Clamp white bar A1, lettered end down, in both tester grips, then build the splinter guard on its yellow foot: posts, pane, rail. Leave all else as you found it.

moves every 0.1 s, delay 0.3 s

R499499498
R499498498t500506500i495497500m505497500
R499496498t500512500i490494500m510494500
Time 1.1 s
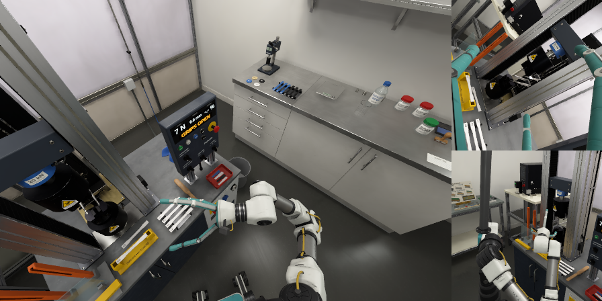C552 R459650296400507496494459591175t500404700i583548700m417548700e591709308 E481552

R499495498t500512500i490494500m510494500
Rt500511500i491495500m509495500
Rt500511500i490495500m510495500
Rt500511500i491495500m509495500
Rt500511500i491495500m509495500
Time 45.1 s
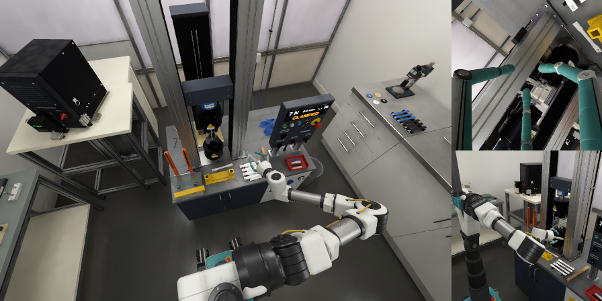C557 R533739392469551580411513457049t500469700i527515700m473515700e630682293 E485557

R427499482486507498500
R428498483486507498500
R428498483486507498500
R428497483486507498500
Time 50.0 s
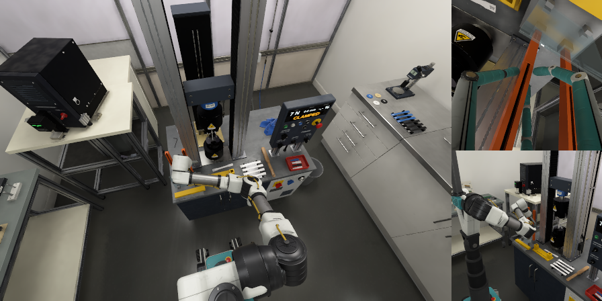C557 R439758387490588546402500480026t500478700i515509700m485509700e532712330 E485557

Ri495497499m501500499
Rt500513496i488493495m513492494
Rt500525492i477486488m526484487
Rt500534487i469479481m534478481
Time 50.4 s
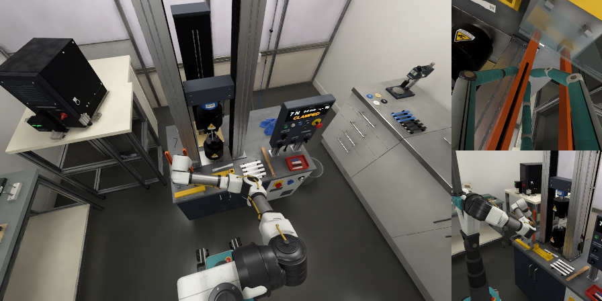C557 R439758387490588546402500480020t500476700i510506700m489506700e532712329 E485557

R499494498t500525491i481484489m519483489
R499489498t500523492i483484491m515483491
R499480499i484484490
R499473499t500526491i480481488m518480489
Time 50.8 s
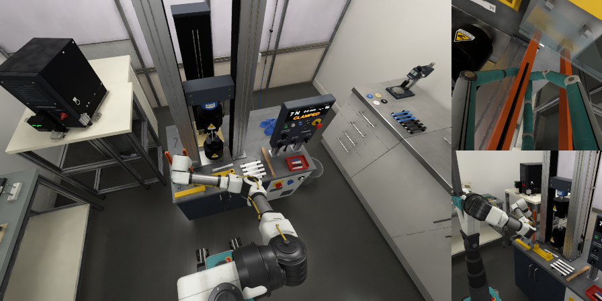C557 R439758387490588546402500480011t500479699i504505698m496506698e532712329 E485557

R500467498t500529489i477479485m522478486
R500467498t500532487i474477483m524475483
R499471498t500532488m524475484
R499479499t500531488
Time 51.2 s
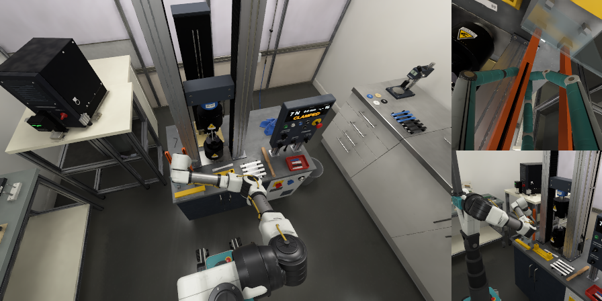C557 R439752387490588546402500480011t500478699i505505698m496505698e532710331 E485557

R499487498i475476484m523475484
hold
hold
Ri477477484m522475484
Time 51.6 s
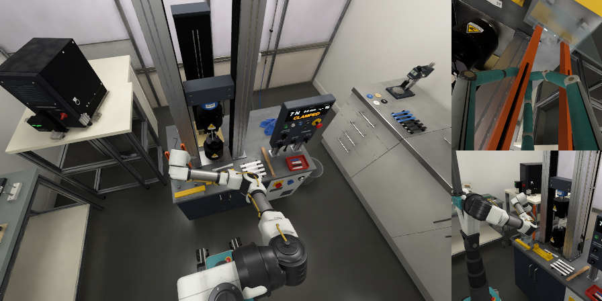C557 R439744387490588546402500480010t500478699i504505698m496505698e531707332 E485557

hold
hold
R504497499500503499500i478477485m521474485
R510497500500506499500
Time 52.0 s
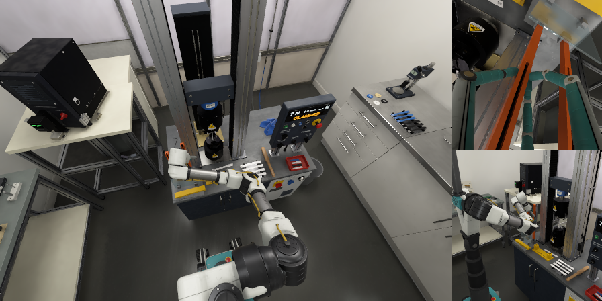C557 R439743387490588546402500480010t500478699i504504697m496505697e531707332 E485557

R521495500500512500500
R530494501499517500500i479476486m520474486
R537493501499521500500
R539494502499523500500i480476486m519474486e510503499
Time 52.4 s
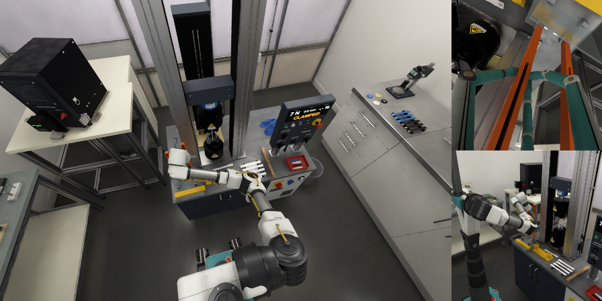C557 R441743387493588546401500484010t500478699i504504697m496504697e531708332 E485557

R539495502500524500500
R538496503500525499500m518474486
R537497504500525499500
R536497504500525499500i481477486m517474486e512491508
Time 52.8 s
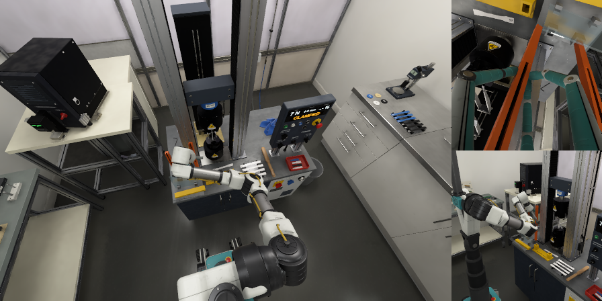C557 R454742388503589546400499507010t500477699i504503697m496504697e535709332 E485557

R536498504500525499500e522475518
R536497505501525499500i482477487m516473487e529463525
R537498505500525500500e529460524
R536497505500525500500e526462520
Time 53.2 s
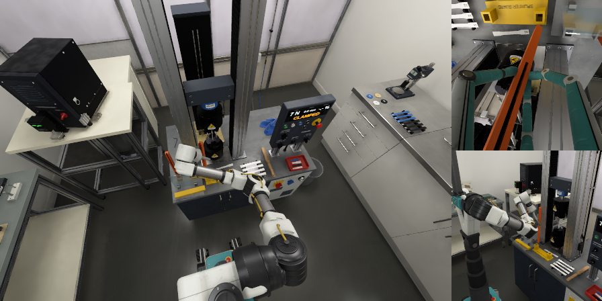C557 R467741390515589543406500534010t500477699i504503697m496503697e538708333 E485557

R536497505500525500500t500534487i483476487m515473487e523465516
R536497505500525500500e520469513
R536498505500525500500e519472511
R536498505499525500500e519476508
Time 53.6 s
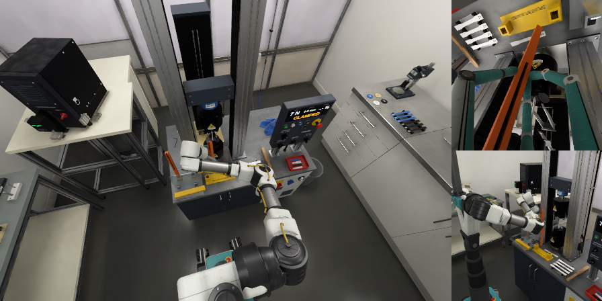C557 R480741392527589537420500559010t500476699i504503697m496503697e547696340 E485557

R536498505499525500500i484476487m515474488e518477507
R536497506500525500500e517478506
R536497506500525500500i485475487m514475488e517481504
R535497505500523500500e516483503
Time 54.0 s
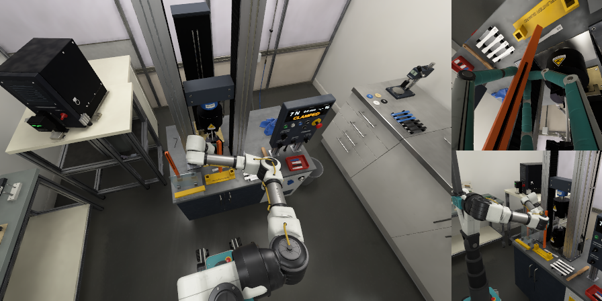C557 R493741393537589528440499580010t500476699i504503697m496503697e553687343 E485557

R530499504500520500500e514483503
R523502503500515500500e511483503
R514503502500510500500e506486503
R507504500e504489502
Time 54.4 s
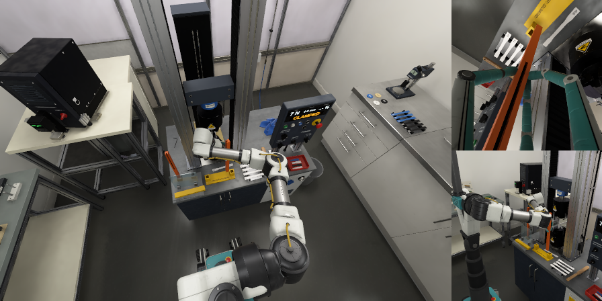C557 R505741395543589517464499593010t500476699i505503697m496503697e558681345 E485557

R501504498e501491502
R500503498e500492502
Re501494501
hold
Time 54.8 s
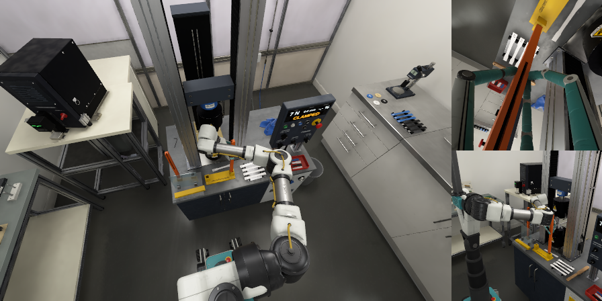C557 R510743396544589512475499597010t500476699i505503697m496503697e560677345 E485557

hold
hold
hold
hold
